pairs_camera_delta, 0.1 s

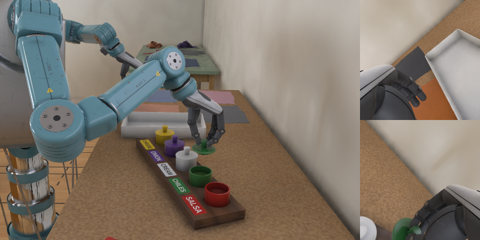R 63 50 881, -3 95 33, 99 -3 16, 10, tips 16 32 124, 21 57 126, 4 57 125. L -181 -132 1357, -3 95 32, -99 3 -17, 36, tips 15 -22 124, 21 -72 125, 4 -72 125. Base. Camera 458, 3 -95 -32

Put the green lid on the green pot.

R: position x=-6 y=+14 z=-21 rotation rx=-0.5 ry=+1.9 rz=+0.5 grip=-10 thumb thumb_x=+1 thumb_y=+10 thumb_z=-3 index index_x=-1 index_y=-6 index_z=-2 middle middle_x=+0 middle_y=-3 middle_z=-1 | L: position x=+0 y=+0 z=+0 rotation rx=+0.1 ry=+0.0 rz=+0.0 grip=+1 thumb thumb_x=+0 thumb_y=+0 thumb_z=+0 middle middle_x=+0 middle_y=+1 middle_z=+0 | base forward=+0 left=+0 turn_left=+0.0
